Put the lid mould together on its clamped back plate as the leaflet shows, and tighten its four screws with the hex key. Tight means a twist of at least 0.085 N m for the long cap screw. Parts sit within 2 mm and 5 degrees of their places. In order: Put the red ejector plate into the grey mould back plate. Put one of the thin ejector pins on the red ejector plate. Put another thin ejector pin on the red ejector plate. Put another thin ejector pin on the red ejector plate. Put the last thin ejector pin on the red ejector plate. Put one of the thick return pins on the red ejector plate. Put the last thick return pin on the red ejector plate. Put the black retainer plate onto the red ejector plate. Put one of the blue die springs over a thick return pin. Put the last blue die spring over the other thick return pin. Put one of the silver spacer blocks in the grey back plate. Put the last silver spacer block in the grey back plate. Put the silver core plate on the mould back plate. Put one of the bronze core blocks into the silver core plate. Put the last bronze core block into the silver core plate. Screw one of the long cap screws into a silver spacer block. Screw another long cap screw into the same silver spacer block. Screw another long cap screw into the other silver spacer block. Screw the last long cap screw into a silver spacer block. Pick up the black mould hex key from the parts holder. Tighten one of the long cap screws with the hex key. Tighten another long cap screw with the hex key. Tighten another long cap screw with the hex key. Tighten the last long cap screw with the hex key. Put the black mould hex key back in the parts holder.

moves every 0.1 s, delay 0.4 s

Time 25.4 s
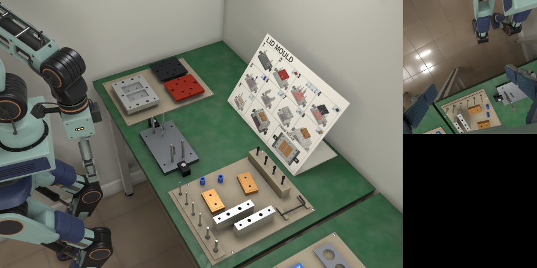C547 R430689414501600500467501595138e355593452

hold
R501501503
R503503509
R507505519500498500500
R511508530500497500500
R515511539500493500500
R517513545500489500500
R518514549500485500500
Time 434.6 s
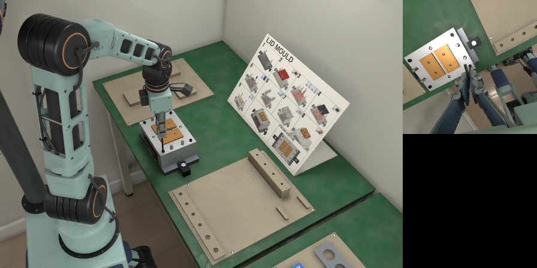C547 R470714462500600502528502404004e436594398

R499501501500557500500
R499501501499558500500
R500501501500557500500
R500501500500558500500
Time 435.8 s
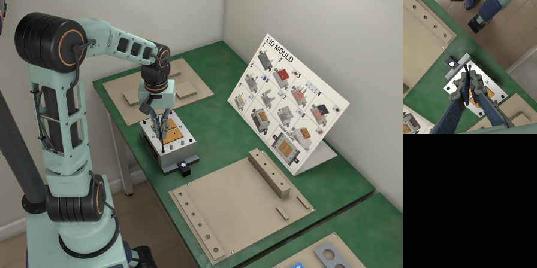C547 R470715463501600500401501514004e434594400

R500501500500558500500
R500501500500558499500
R500501500500557500500
R501501500500558500500
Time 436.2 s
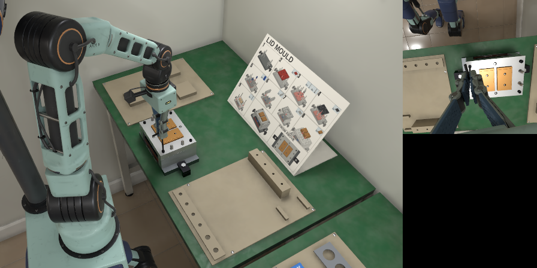C547 R470715463500600499447501585004e434594401

R500501500500557500500
R500501500500558499500e493501503
R500501500500557499500
R500501500500558500500
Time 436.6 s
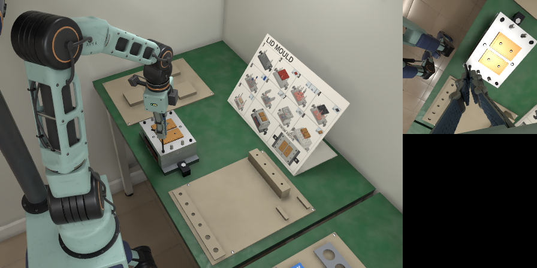C547 R470715463499600499531501595004e431595403

R500501500500557500500
R500501500500554500500e491501503
R500501500500534500500
hold
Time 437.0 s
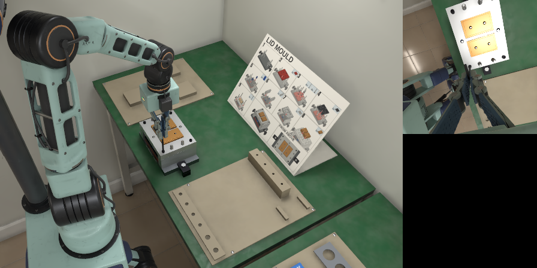C547 R470715462499600500593501537004e429595404

hold
hold
R500500500500489500500
R500500500500478500500
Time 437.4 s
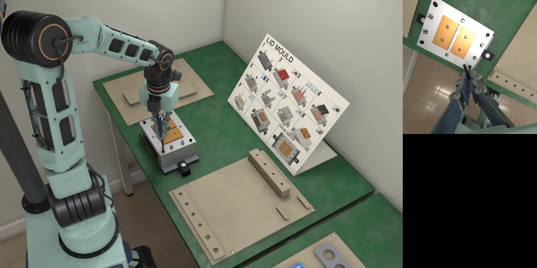C547 R470715462499600501595501468004e426595405

R500500500500483501500
hold
R500500500500499500500
hold
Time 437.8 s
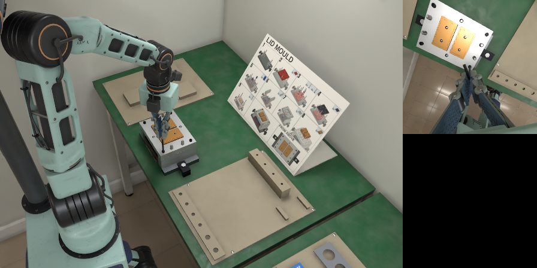C547 R470715462499600501596501473004e426595404

R500499500
R500497500
R500494500
R500491500
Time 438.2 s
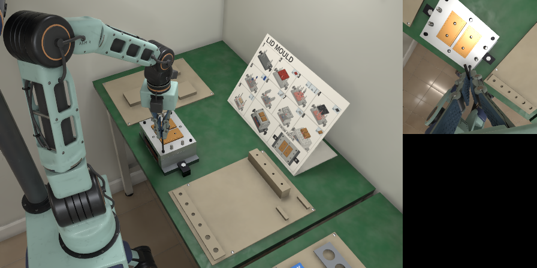C547 R470715462499600501599501487004e427595404

R502489500500499500500
R506487499500498500500
R512487497499496500500
R525491493499491500500
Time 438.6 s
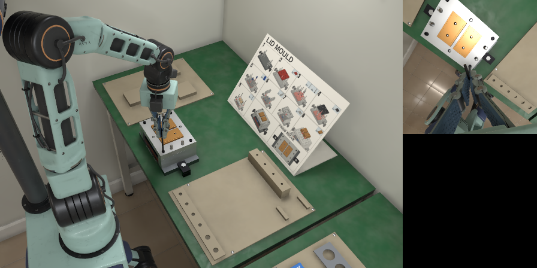C547 R470714462499600501599501487004e428595403

R537497490500486500500
R545500489500481500500
R549500488500477499500
R551500487500475499500
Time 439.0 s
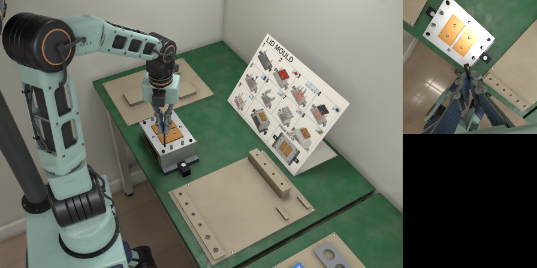C547 R473708462499600501600501491004e429594400

R550500487501475499500
R550500487501475499500
R551500487501475499500
R549500487500475499500
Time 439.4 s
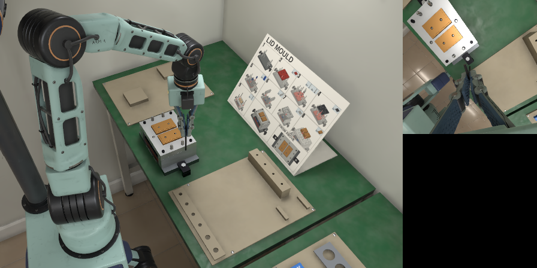C547 R492707457499600500598501518004e433596407

R549500487501475499500
R550500487501475499500
R551501487501475499500
R549501487501476499500
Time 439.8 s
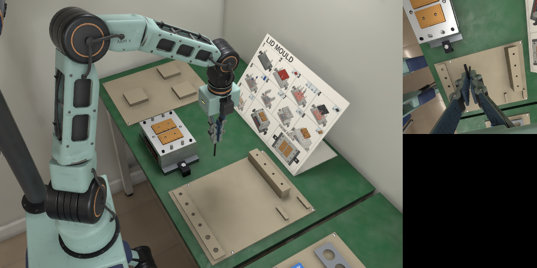C547 R514707451499600500585501553004e444600415

R549502487501476499500
R548506488501477499500
R545512489501480499500
R536519490501486499500
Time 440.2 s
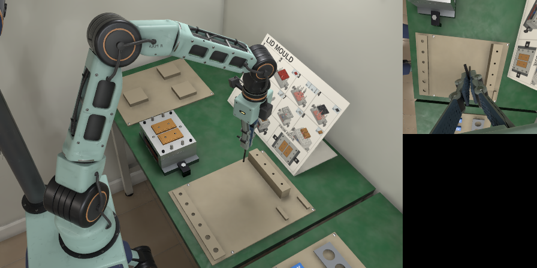C547 R536707446499600501559500581004e458606420

R525524493501492498500
R514525497
R505522499500499499500
R501515500
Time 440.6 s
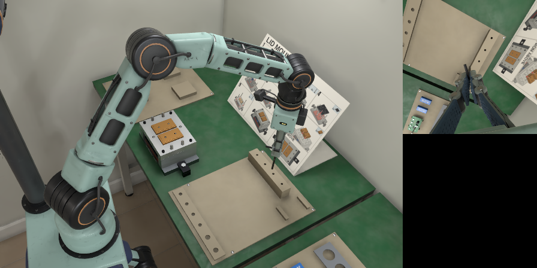C547 R557710440499600501528499596004e476615421

R500509500
hold
hold
R500500500
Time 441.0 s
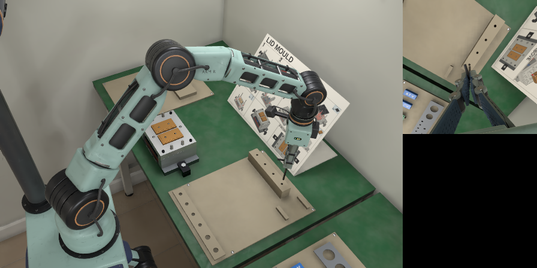C547 R564720438500600502521498598004e483621421

hold
hold
R500501500
R500503500
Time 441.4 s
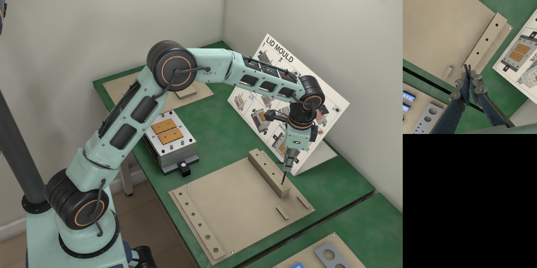C547 R564723438500600502521498598004e483622421

R499505500
R499505500
hold
R500503500
R500504499
R500505500
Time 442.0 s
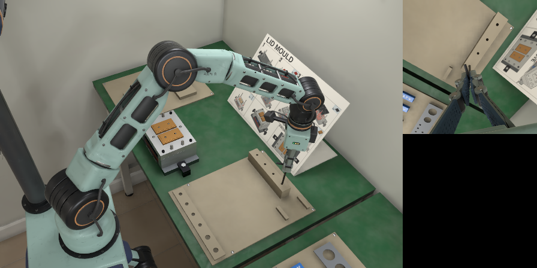C547 R564724438500600502521498598004e484622422

R500505500
R500505500
R500505500
R500505500500500501500
